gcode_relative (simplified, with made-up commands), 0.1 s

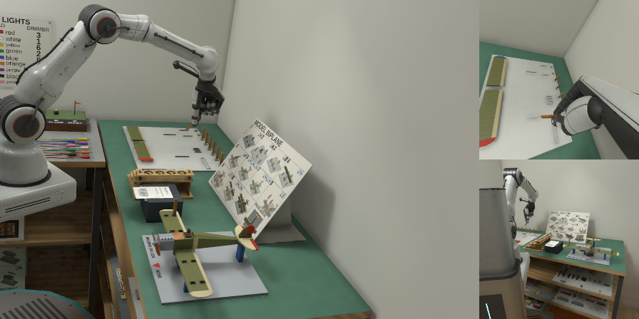R 745 -42 176, -15 4 -99, 91 40 -12, 0, tips 21 57 176, 24 77 178, 9 64 89, -14 61 79, -31 60 72. Base. Camera -599 -1291 793, 74 56 -38, 64 -75 16

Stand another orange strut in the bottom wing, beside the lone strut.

G91 G1 X-14.6 Y-11.5 Z-0.2 A0.1 B2.9 C-3.1 S0.0
